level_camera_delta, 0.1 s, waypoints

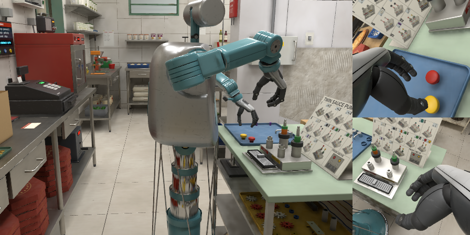R 302 194 1094, -35 83 43, 93 33 14, 40, tips 15 19 125, 21 74 125, 4 74 125. L 382 434 1675, 0 100 1, -92 0 39, 48, tips 15 -15 124, 24 -78 125, 7 -79 125. Base. Camera 529, 0 23 97, 100 0 0

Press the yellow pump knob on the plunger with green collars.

R500501500500499500499t500500499i500499500m500500500 L492521517500503501501t500500500i500500500m500501500 B500500500
